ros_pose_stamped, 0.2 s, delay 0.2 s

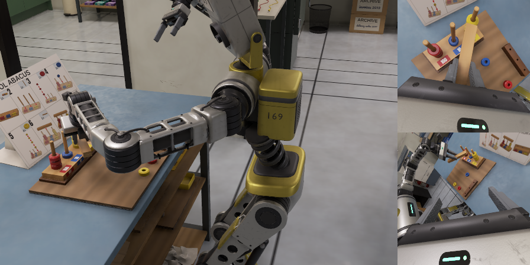R 408 -278 357, 20 79 -58, 77 -49 -40, 110. L 538 178 147, 37 -41 -83, -74 -67 0, 26. Base. Camera -242 1321 885, 28 -83 -48, -95 -30 -3
right_pose: {position: {x: 0.4081, y: -0.2783, z: 0.3566}, orientation: {x: -0.818, y: -0.350, z: -0.278, w: 0.362}}
right_gripper: {position: 0.1100}
left_pose: {position: {x: 0.5375, y: 0.1782, z: 0.1474}, orientation: {x: 0.874, y: -0.390, z: 0.264, w: 0.115}}
left_gripper: {position: 0.0256}
base: {forward: 0.0000, left: 0.0000, turn_left: 0.000}

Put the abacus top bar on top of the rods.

right_pose: {position: {x: 0.4080, y: -0.2784, z: 0.3567}, orientation: {x: -0.818, y: -0.350, z: -0.278, w: 0.362}}
left_pose: {position: {x: 0.5643, y: 0.1577, z: 0.1698}, orientation: {x: 0.807, y: -0.515, z: 0.246, w: 0.151}}
left_gripper: {position: 0.0000}
